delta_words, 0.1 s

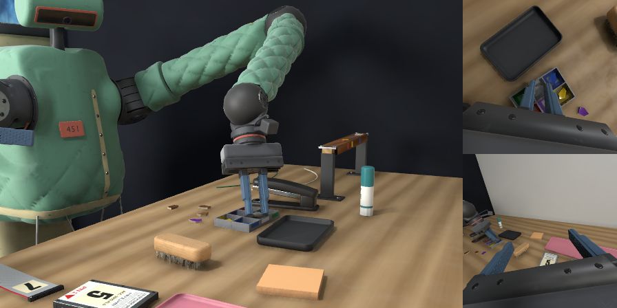R -274 58 571, 100 9 -2, 0 -17 -98, 110. L 46 229 869, 8 91 -41, -98 0 -19, 19. Camera 258, 0 14 99, 100 1 0

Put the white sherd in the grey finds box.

R right 0 tipaway 0 L down 1 tipaway 0 open 15
